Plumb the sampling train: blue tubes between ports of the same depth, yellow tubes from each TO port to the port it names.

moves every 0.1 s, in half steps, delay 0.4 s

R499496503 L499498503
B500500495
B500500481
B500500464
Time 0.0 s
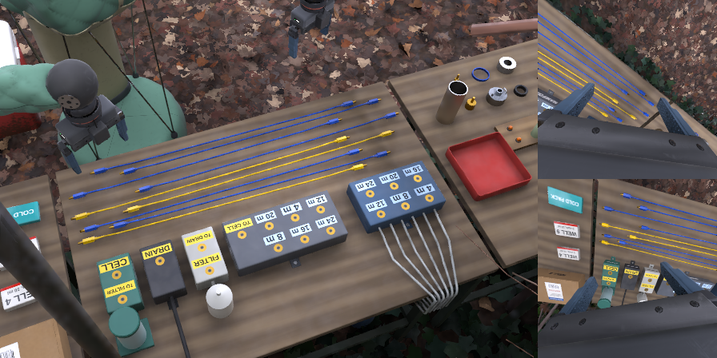C558 R417746418500600500570500571110e292709426 L532765520500600500570500571110e544726645

B500500450
B500500440
B500500437
B500500439
B500500449
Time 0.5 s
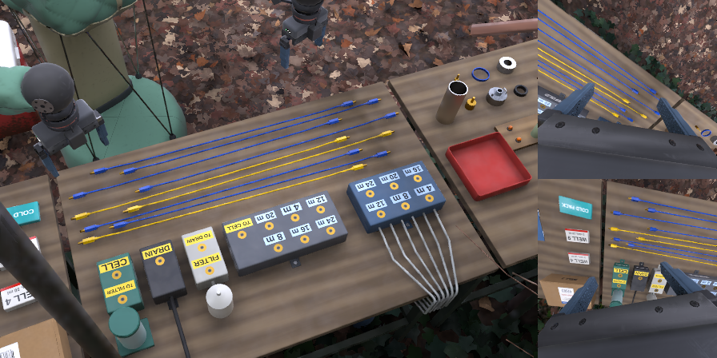C558 R395746412500600500578500563110e275709433 L520765500500600500578500563110e547726626

B500500464
B500500482
hold
hold
hold
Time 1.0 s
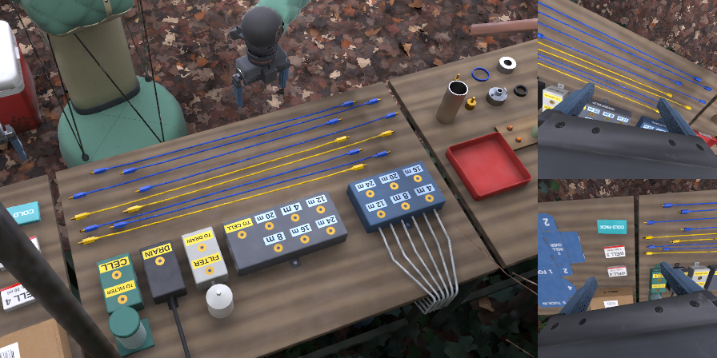C558 R360746408500600500587500549110e242709451 L499764473500600500587499549110e546726589

hold
hold
hold
hold
R507504503497506502497 L511502503498494497497
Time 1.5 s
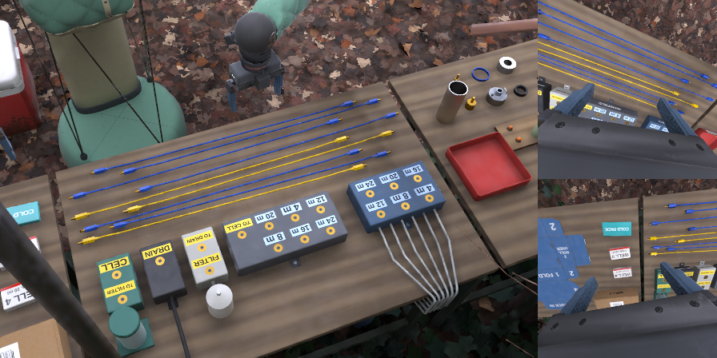C558 R358746408500600500588500548110e240709452 L498765471500600500588500548110e546726587

R514514503492514503488 L523508502497488495488
R525528506487528506500 L540518503495478489500
R534540505483540506487 L556526503494468483479
R544552506476550508500 L571534505491458478500
R546562506473558510487e564496467 L583540505490452476487
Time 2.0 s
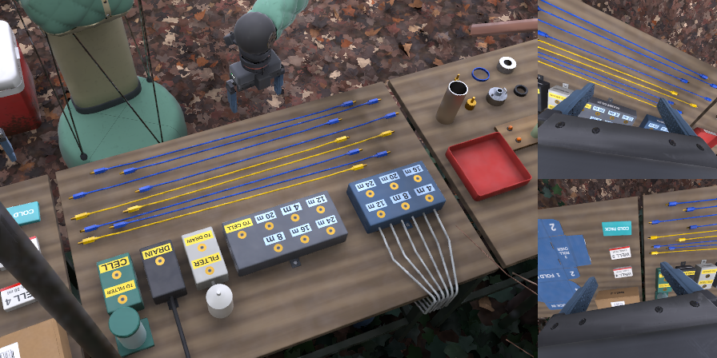C558 R359748408499600498590502544098e242709452 L500765472502600499586499551106e546726588

R550566509471560511500e580494462 L588540504490448473500
R549562507471562511487e589496461 L588540504490450473487
R547564508471562511500e599502459 L586538505489450471500
R546564509473562510487e605508461 L587538507489450471488
R546564509473562510500 L584536507488448472500
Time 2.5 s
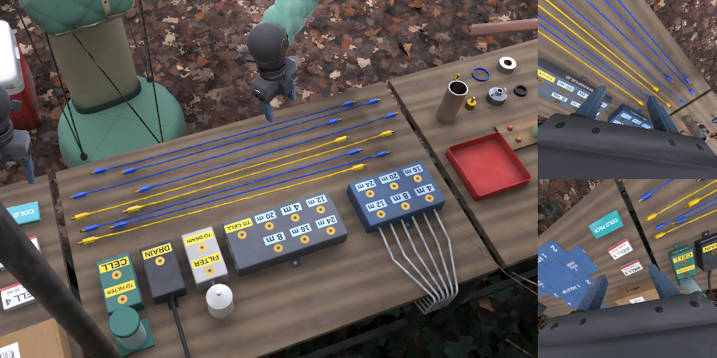C558 R370763409486597480599514497072e254708445 L519775472523597497559489580072e548728593

R544562510471560511488e614512467 L581538506489450474487
R545562512471560511500e625494474 L582538508490450473500
R545564512473560510491e631492480 L581538509490450473491
R542566511475556509500e633490486 L572546507490456476500
R535572511478546507500e616508489 L563554506492462479500
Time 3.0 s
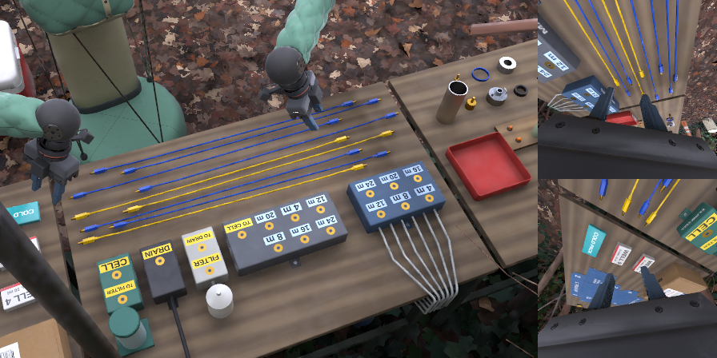C558 R383781410462588471579515441034e280708436 L542787473546589505512489599034e548732594

R527578509482536504500 L548564505494470483500
R519586507488526503500 L535574504496478486500
R511580503492516503500 L522574501497488492500
R508568502496510500497 L514564500498494497497
R505546504 L507544503498496497500
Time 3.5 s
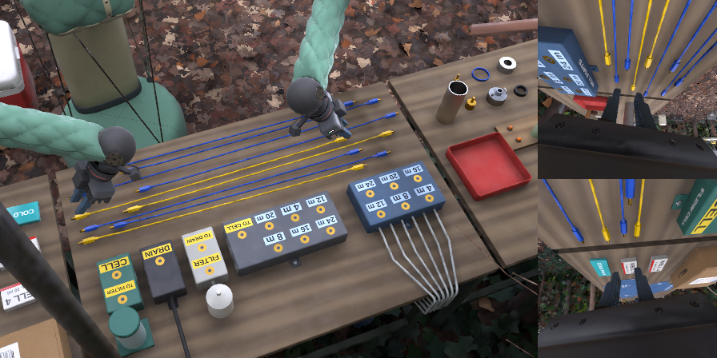C558 R394800413443578476543503410025e307708433 L561801475558579518473497596025e547738589

R502528503497502499500 L504530502
R498510501 L498510501
L498500501
hold
R498498501
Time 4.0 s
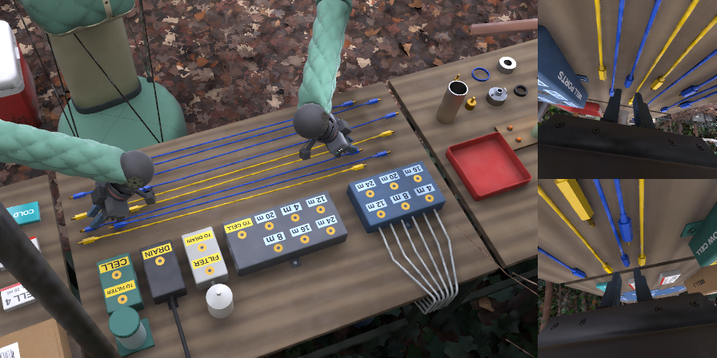C558 R396816414439576478535500406022e315718432 L565817475560577522466500594022e546745587

hold
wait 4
R496496500 L496492500
R494494501 L493492500
hold
hold
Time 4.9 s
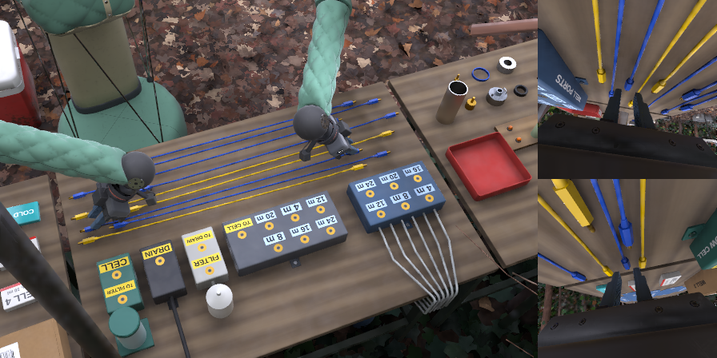C558 R396817414440576477535500406022e315718432 L566817475560577521466500594022e546745587

hold
R493502500502502499500 L502500503
R486508497 L505504504502498499500
R482516494 L508512505
R482524494 L508520505
R487526498 L508522505
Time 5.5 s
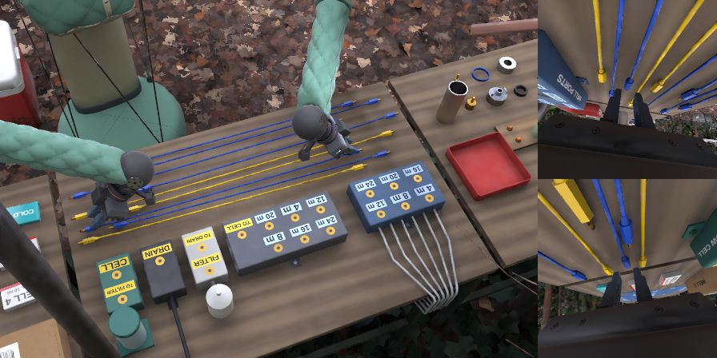C558 R396816414440576477535500406022e315718432 L565817475560577521466500594022e546745587

R493522500 L502520503
R497514502 L498512501
R498508501 L497506499
hold
hold
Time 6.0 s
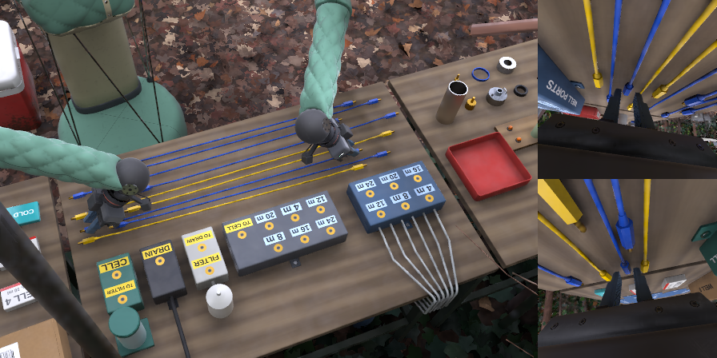C558 R393822413440577478534500406022e313722431 L567822476560577523465499594022e545747586

R497500499500500500478 L497498499500500500478
hold
hold
hold
hold
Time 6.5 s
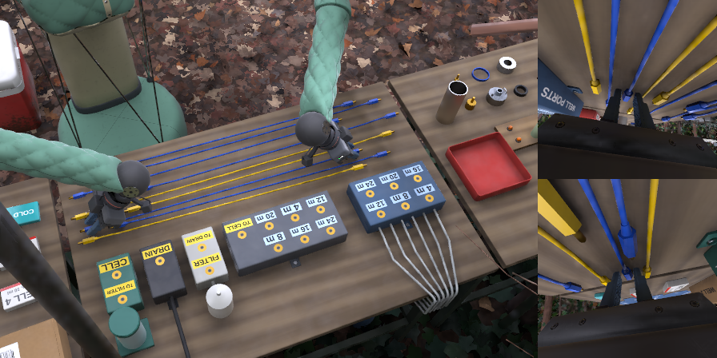C558 R393824413439577478534500406022e313722431 L567824476560576523465500594022e545748586

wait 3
R498492501 L497490502
R501482502e510496501 L497480502
R506464501501502497500e513486502 L496462500498498501500
R511446503500504496500 L495444496496496500500
R523426500495510489500 L498424489489492505500
R536414494490516480500 L506412482480486510500
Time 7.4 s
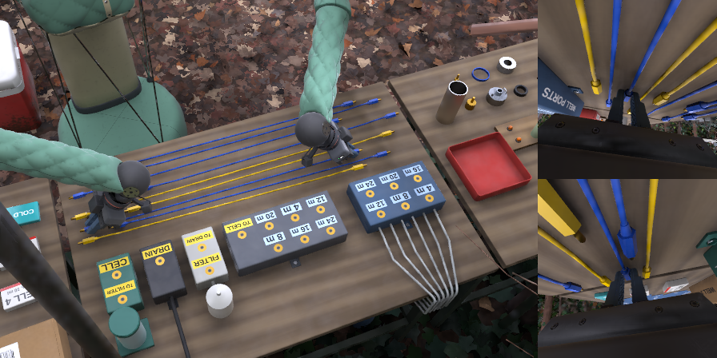C558 R393823412439577478534500406013e313721431 L567823476560576523465500594013e545748586

R553402486486522471500 L515400474471476514500
R562396483482528464500 L520394468463470516500
R568392477479534459500 L522392460458466519500e498476489
R572396472479536454500 L525394456454466521500
R571412463478536453500e505482504 L523410450453464520500
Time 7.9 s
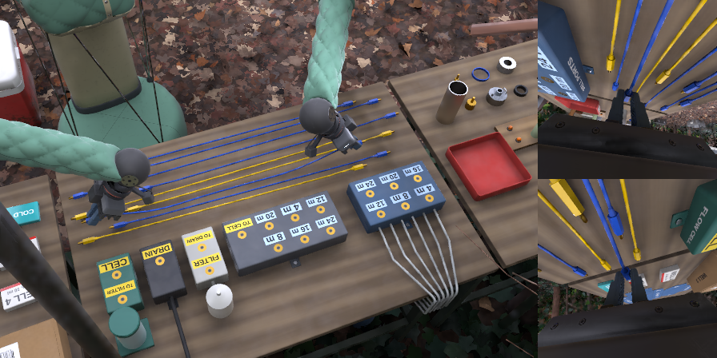C558 R400806411446582480525492403013e311712432 L568806472555582519458508590013e546741588

R571426456477536451500 L525424442452462521500
R569446448477536451500 L524444433450464522500
R569456441475538449500 L527454426448462523500
R569462436474540448500 L529460425448460523500
R568466439475538449500 L530462427450462522500
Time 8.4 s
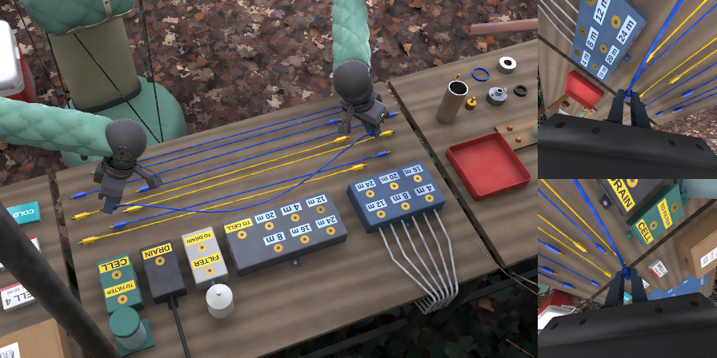C558 R419781404475594476487472405013e308705434 L575781461536593498429529564013e547737589

R567466437475538449500e530520495 L529460425450462522500
R567464437474538450500e536518497 L528462428450462522500
R573470440476536454500e550524497 L531468429453464520500
R583480444479532459500e572532498 L531478429457466518500
R597496451481526465500e594538500 L531494429464472513500
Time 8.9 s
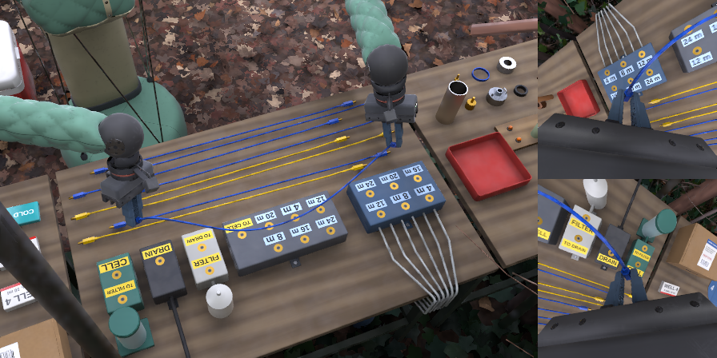C558 R438770388506591459441470425013e310707433 L583770441522591465407530519013e545740583

R609508456484522470500e614546505 L534506429469476510500
R618518462487518475500e632548512 L533516432475480509500
R622526469488518477500e640552521 L530524434478482509500
R616530486488514481500 L524528452481486507500
R609534508490512485500 L517530475483488503500
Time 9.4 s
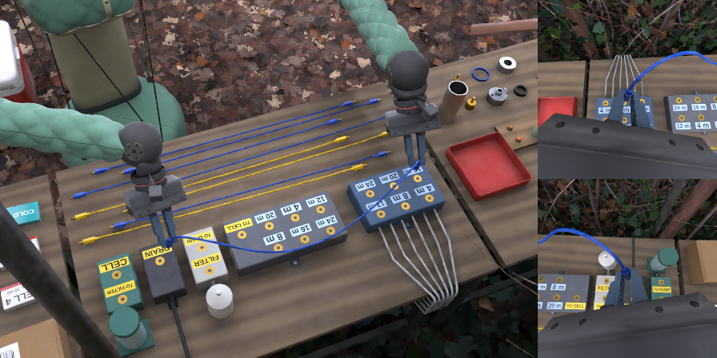C558 R461765373523576439414486451013e327712433 L593765422522576439403513481013e541745574

R595538540493508488500 L505534508489492502500
R582542567494504494500 L494540536494496501500
R568548587496502498500 L487542555496498500500
R559554595e578540531 L482550565
R545560580e567542529 L482558558
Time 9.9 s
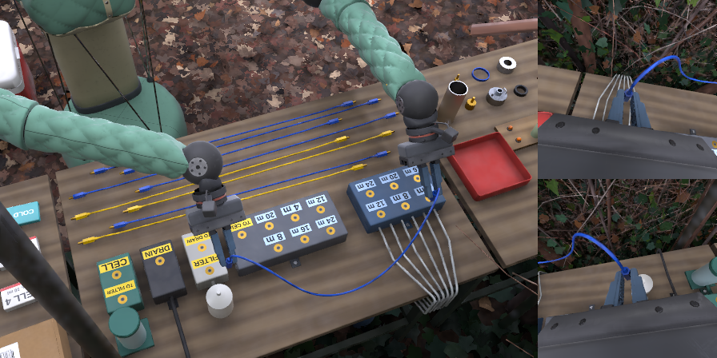C558 R492773368526566430407499464013e356722439 L600772409526566430406501467013e538751567

R538566566 L484566546
R524568542 L489564528
R513558525 L492556517
R507542515 L495540510
R502524511 L495524508
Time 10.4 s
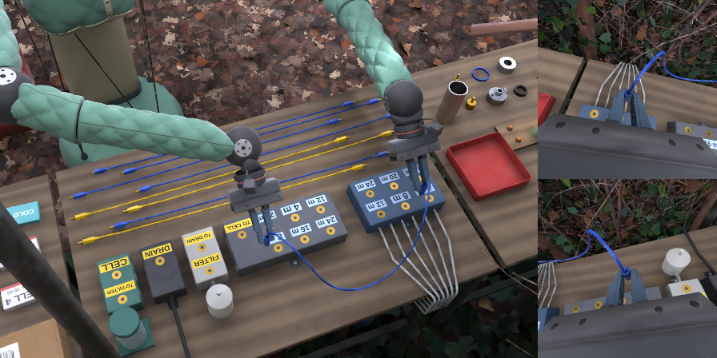C558 R508787389526564428406500466013e370729445 L597787423527564428406500465013e543760585

R499508506 L498506504
hold
hold
hold
hold
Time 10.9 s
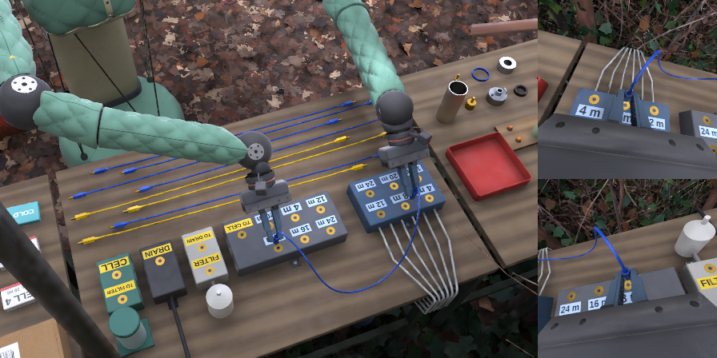C558 R512800395526564428406500466013e373735446 L597799427527565428406500465013e543765588

R497496499 L496496500
hold
R496496500
R496496500
hold
hold
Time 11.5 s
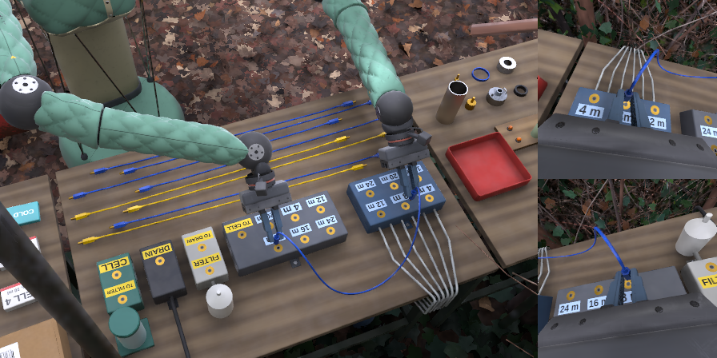C558 R512800395526564428406500466013e373735447 L597799427527565428406500465013e543765588

R500506504 L494504501
R503514505 L490514499
R506524506 L489522497
R506526506 L492524498
R501522506499498498500 L493522500500500500500
R499518503 L496516500
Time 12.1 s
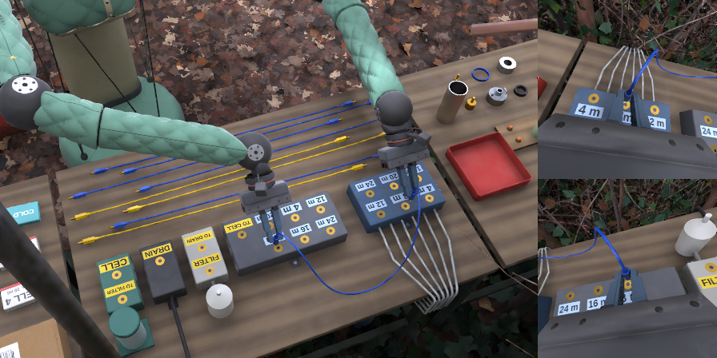C558 R512801395526564428406500466013e374736447 L596800427527565428406500465013e543765588

R496518500502500499500 L496516500503500501500
R497520502503500501500 L496520500
R496526500504500502500e527522516 L496526500504500502500
R496532500505500504500e529524517 L496534500507500503500
R496534500508500505500e524530516 L496536500
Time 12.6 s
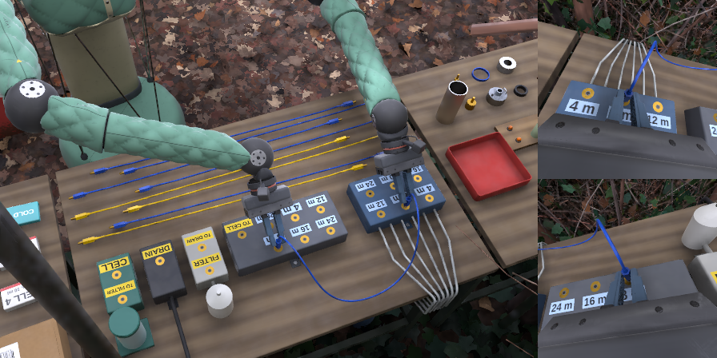C558 R514808396527564428406501465013e375740448 L595807426526565429406500465013e542768587

R496540500 L496542500
L496540500
L496532500
R496520500 L496522500
R496510500505502504500 L496510500506502501500
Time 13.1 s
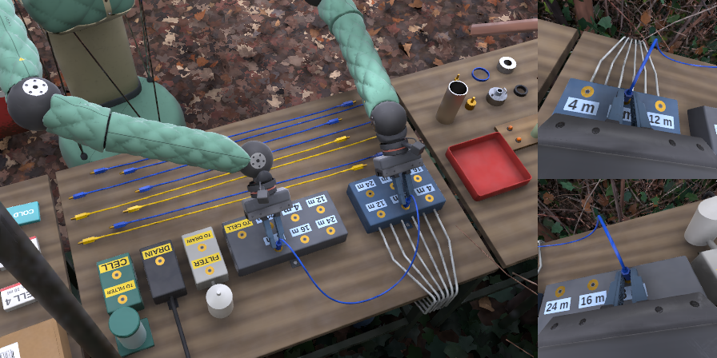C558 R513810396528564428406501465013e377742449 L595809426527564428406500465013e541769586

R496500500503502501500 L496500500503502501500
R496492500500500500500 L496494500501500502500
R496490500 L496492500500500500500
hold
hold
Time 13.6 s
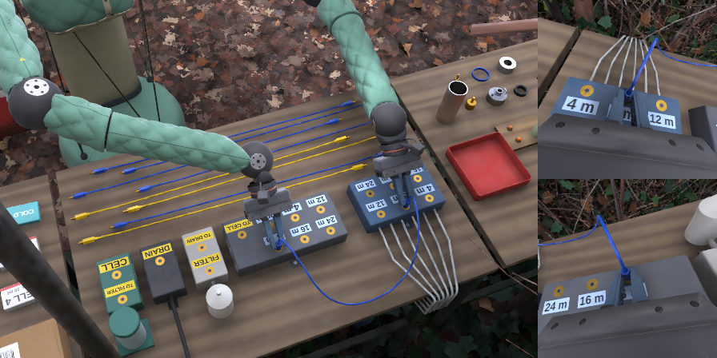C558 R514810396527564428406500465013e377742449 L595809426526564428406500465013e541769586

hold
hold
R495494503
hold
hold
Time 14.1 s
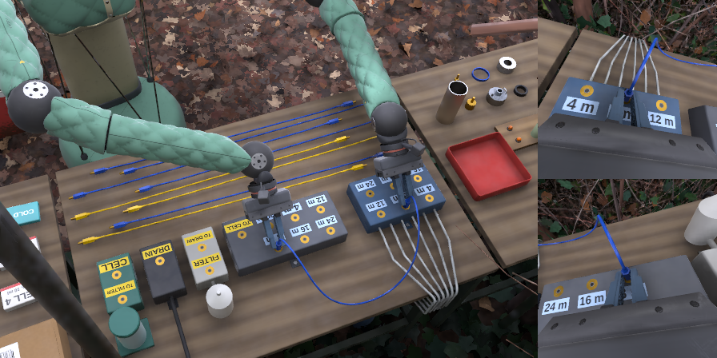C558 R514810396527564428406500465013e376741448 L595809426526565429406500465013e541769587

hold
R495494503500500500511 L496492500500500500514
hold
hold
hold
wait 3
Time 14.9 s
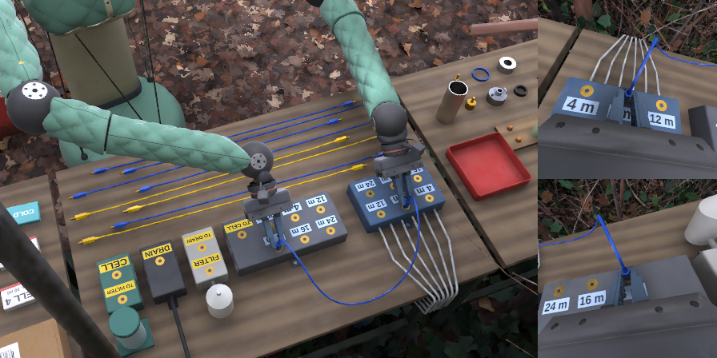C558 R513810396527564428406500465013e375741448 L595809426526565429406500465023e542768587

hold
R499496503 L497494502
R494484506 L493486507
R487470513 L489472516
R480458524501498502500 L487458529502502499500
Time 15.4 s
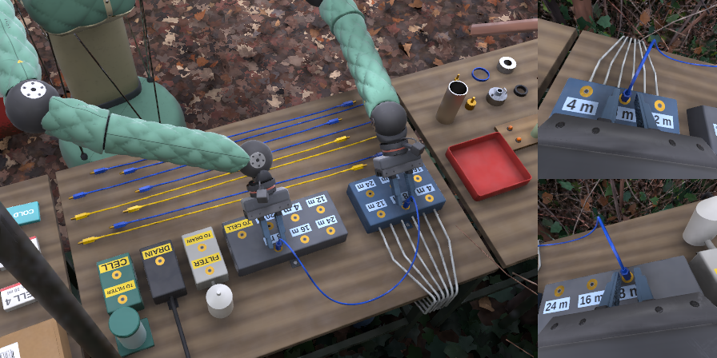C558 R513810396527564428406500465024e375741448 L595809426526565429406500465027e541769587

R471452537504494507500 L487448543507506496500
R451446547508488516500 L489444561516514492500
R431448552512480528500 L491448576528522488497
R409454554517470539500 L496454588539530483500
R395464554522464547497e440450479 L498464595547536480500
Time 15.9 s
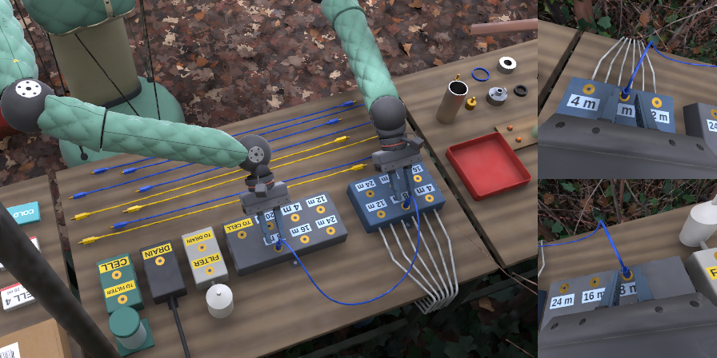C558 R511804399527565429407500464024e371735445 L594803430526566429406501466027e544766594

R390470554525462551500 L501468596550538478500
R392476553526460552500 L502476598552540477500
R395486551526460552500 L502486593552540477500
R400498551527460554500 L502498591553540476500
R405508548527460554500 L500506583553540476500
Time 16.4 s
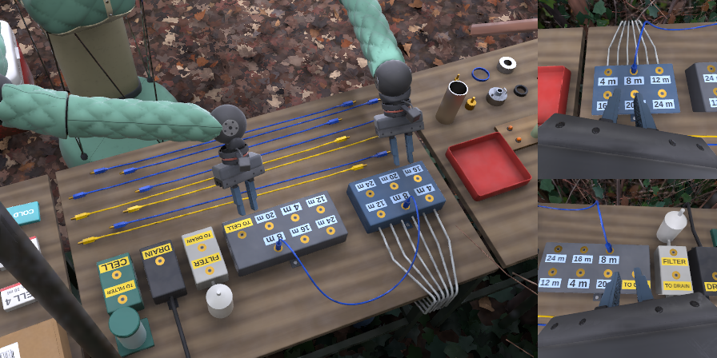C558 R489793413519581444422478441021e352720438 L592792452521582446402521494024e549754606

R406514546525458555500 L501512582553540476500
R410516544524460553500 L502514579553540476500
R410516544524460553500 L499514578553540476500
R409516543526460552500e514500503 L499514578553540476500
R410518542526460552500 L500514575552540477500
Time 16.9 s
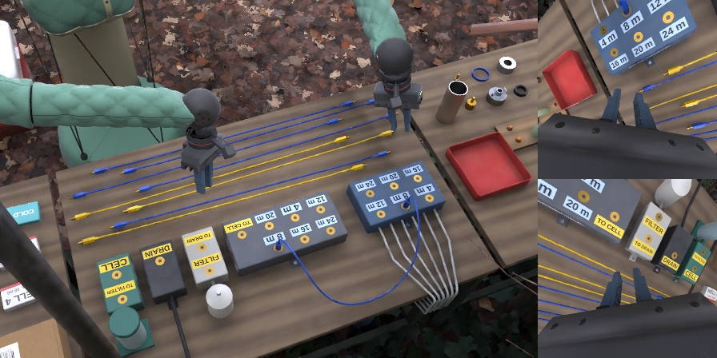C558 R463792426493594466463466413021e342714436 L593792476527594480415533541024e550746611

R418522539523464549500e526494507 L501520570548536479500
R427536534520468544500e536482513 L500532561542532481500
R440550528516472537500e540500511 L501550551535526485500
R453562522512478528500e533530503 L499560540528520488500
R463568516510486520500 L498564527520514490500
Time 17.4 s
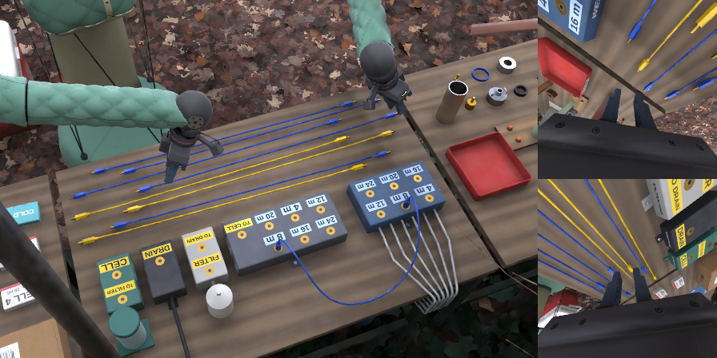C558 R441797437460589477511480403021e342710437 L594796496545589510444519580024e551743617

R474560511506492513500 L497558518513510494500
R484542508503494508500 L496540512507506496500
R492524505502496503500 L496522509503502498500
R495508503
R496500500500500500500 L498498501
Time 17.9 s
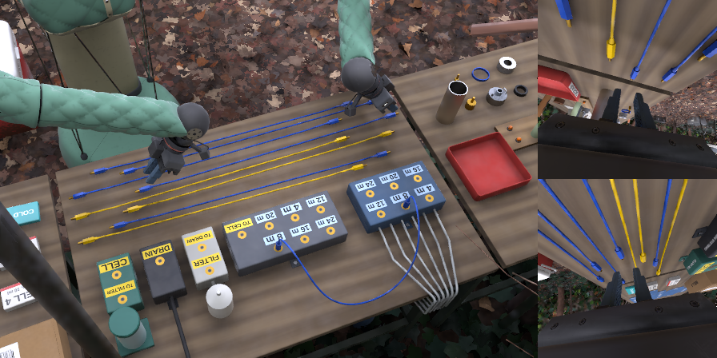C558 R427813443441578477534498406021e347714437 L594813507559578523463501593024e551746619

hold
hold
hold
hold
R500498504 L499496503
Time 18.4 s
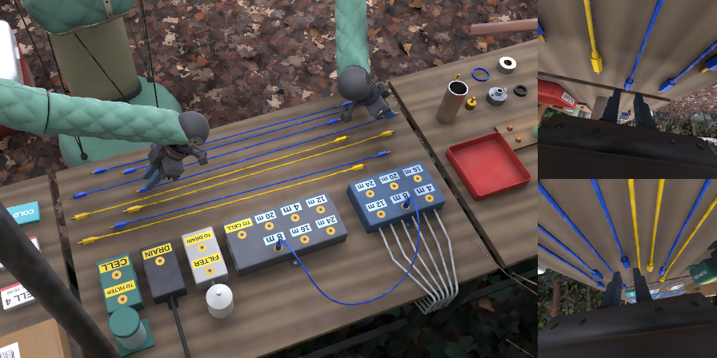C558 R426817443440577477536500407021e348716437 L594817508560577523464500593024e551747619

R502498503
L499496503
hold
hold
R493502500 L502498503
R489506497 L508504505
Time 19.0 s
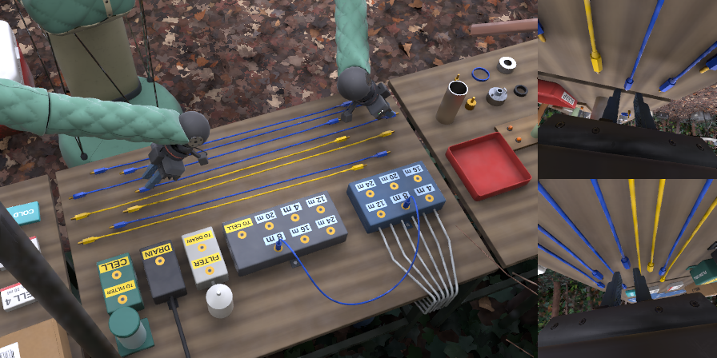C558 R427817444440577477536500407021e348716437 L595817508560577523464500593024e551747619

R486514497 L510514505
R485520495 L510520505
R489524497 L508522505e498508482
R493522500 L504520502
R497514502 L498512501
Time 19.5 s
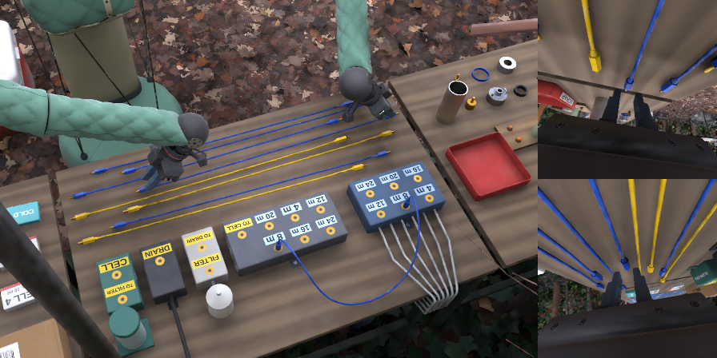C558 R425819443440577477536500407021e347717437 L596819509560577523464500593024e551747620

R498506501 L497506502
hold
hold
R498500501500500500479 L498498501502500499476
hold
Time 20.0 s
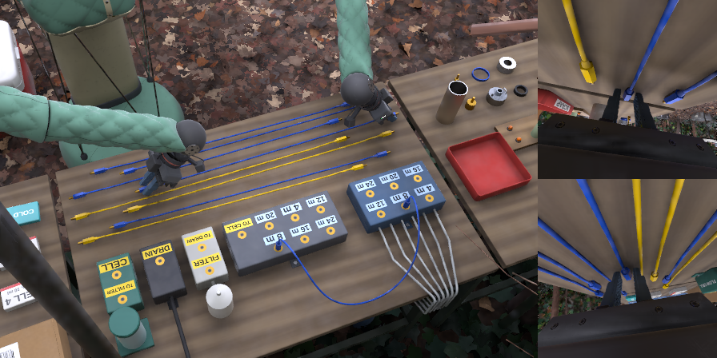C558 R424824442440577477536500407021e347720437 L598824509560577523464500593024e551748619

hold
hold
hold
hold
R498490501 L497488502
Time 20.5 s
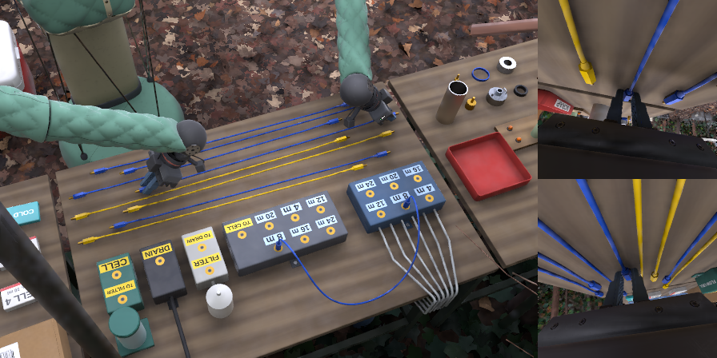C558 R424824443440576477536500407013e347720437 L598824509560576524464500593013e551748618

R501480502 L496478500498500501500
R506460501499502498500 L496458498
R512442500499506494500 L496440493494496501500
R522422491494512487500 L497418480487490506500
R535406481491518478500e496458505 L502402468478482509500
R552392470484526467500 L509390454467474516500
R559388463481532458500 L513388445459468518500
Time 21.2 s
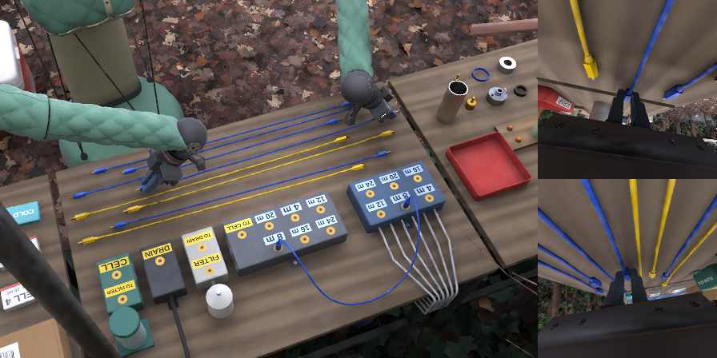C558 R426819443440577477535499406013e346716437 L598819509560577523464500593013e551746620

R564394455479534454500 L516392436454466521500
R567396444478536453500 L520396426452464521500
R569416436478538453500 L524414417452462521500
R571430425477540448500 L526430406450462522500
R573448412476540447500e506502501 L529444395447460524500
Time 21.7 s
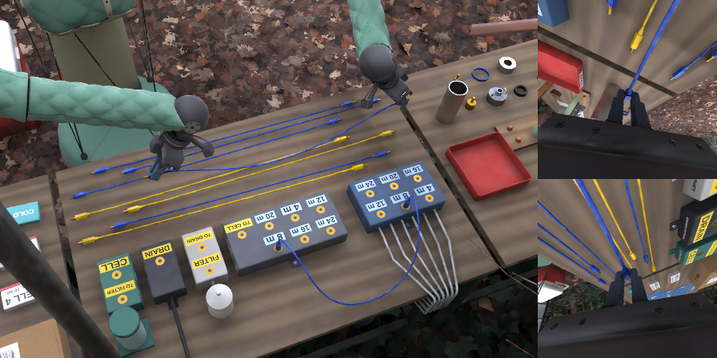C558 R438793435459588478511481402013e340703438 L600793497545588511443519580013e551740616

R571460406474540448500 L528456390445460522500e487506414
R572460403473542446500 L531458387445458522500
R572460403473542446500 L533456387445458522500
R571464406473540446500 L532460388447460521500
R575468409474540448500 L532464388447460521500
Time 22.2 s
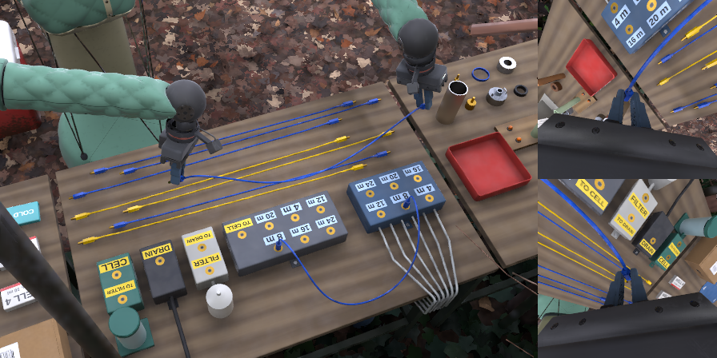C558 R458774416491594468464467412013e337699438 L607774473526595482415532542013e549740600

R584478415476536454500 L529478392452464518500
R598490423479532459500 L526490394458468516500
R608510435481526465500e621556528 L521508402465474512500
R615522447484522470500e634562541 L516520412471478511500
R614532467487518475500 L505528436475480509500
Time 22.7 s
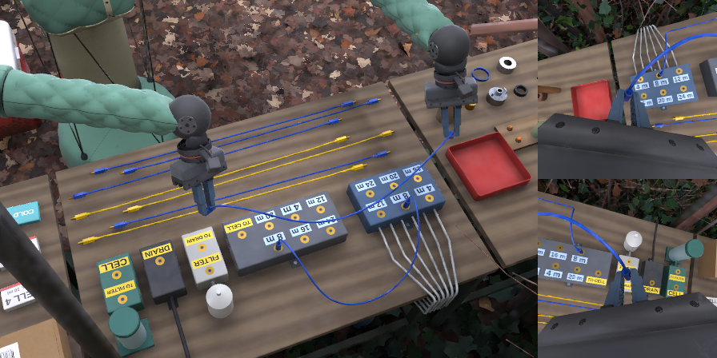C558 R478765390518583447422479441013e345703439 L617765443520582447402520494013e544742580

R606536488488514481500 L493532462480484505500
R586540524490510487500 L481536512486490504500
R567540555494506490500 L466538552492494503500
R553546578 L454542590
R541552588 L447548604497500499500
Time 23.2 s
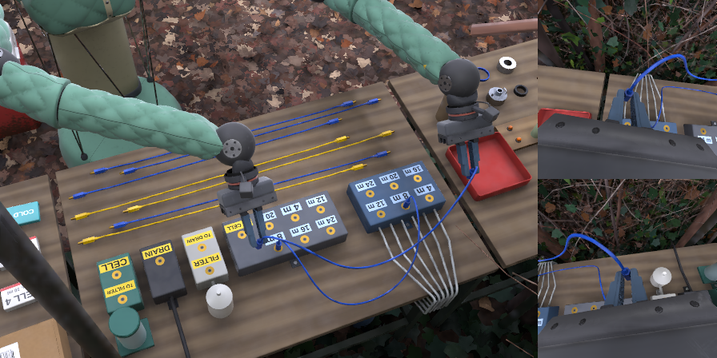C558 R508770376525569432408496462013e374715448 L622770420524568431405503469013e537747565

R534562580 L453558598
R525566562 L460566576
R518568541 L471568548
R511564526 L481566530
R504546514 L488546515
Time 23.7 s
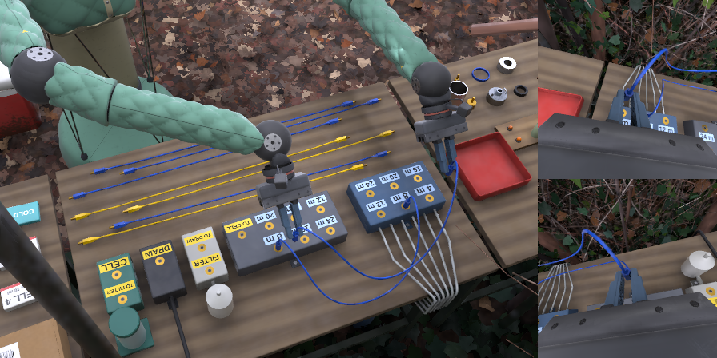C558 R524783392526565428406500466013e386723455 L612782438527564428406500465013e546758597

R499528510e529534520 L493528511
R496508505e525524517 L495508508
Re526520519
L496496500
R498496501
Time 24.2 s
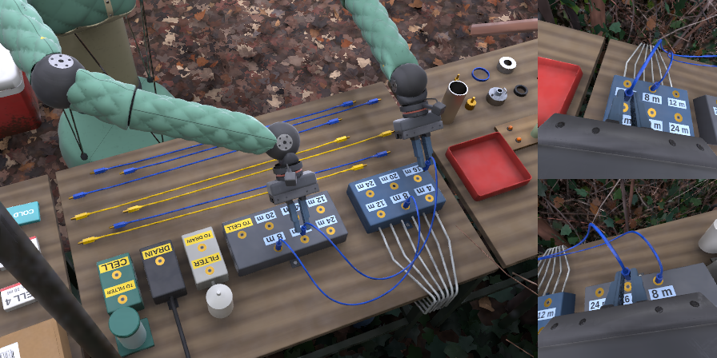C558 R528799400526565429406500466013e390731457 L607798447526564428406500466013e547764607

hold
hold
hold
hold
hold
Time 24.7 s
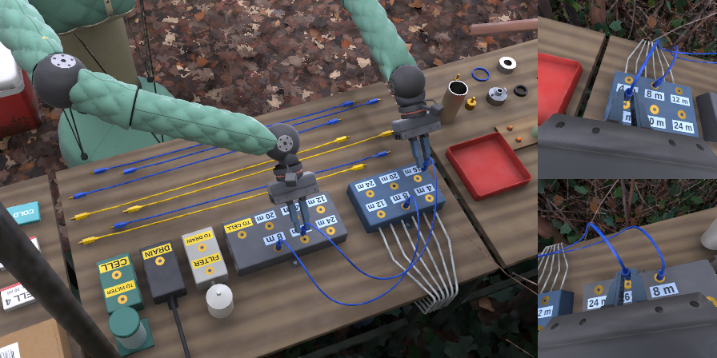C558 R528800401526565429406500465013e391731458 L607799448526564428406500466013e547764607

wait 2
R499506503 L496504500
R503514505 L493514500501500502500
R506522506497500499500 L492524498
R505524504 L492526498
R500524504 L493522500
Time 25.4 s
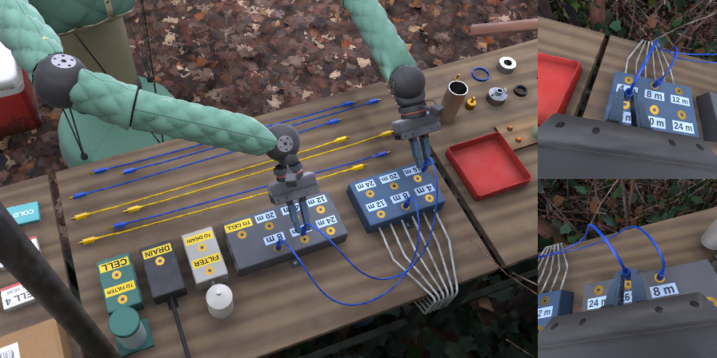C558 R528800401526565429406500465013e391731458 L607800448526564428406500466013e547764607

R498518504 L496516500502500499500
R497516502503500501500 L497516502
R496520500 L497518502503500501500
R496526500504500502500 L498526501504500502500
R496532500505500504500 L498534501507500503500
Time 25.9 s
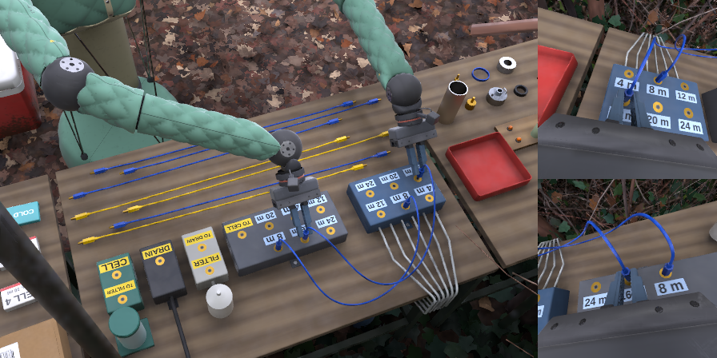C558 R530807402526564428406500465013e393735460 L606807447526565429406499466013e546767606

R496536500 L498536501
R496540500508500505500 L497540499508500502500
R497534499 L497540499
R496532498 L497530499
R496522500507500503500 L498520501507500503500
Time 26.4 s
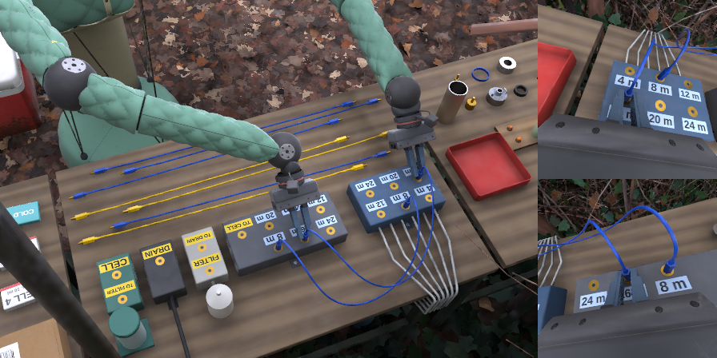C558 R530810402527564428406500465013e395739461 L606809448526565428406499466013e545768605

R496510500504500502500 L498508501504500502500
R496502500503502501500 L497498502503500501500
R496494500501502502500 L497492502502498499500
R496492500 L496490500
R496492500500500500500
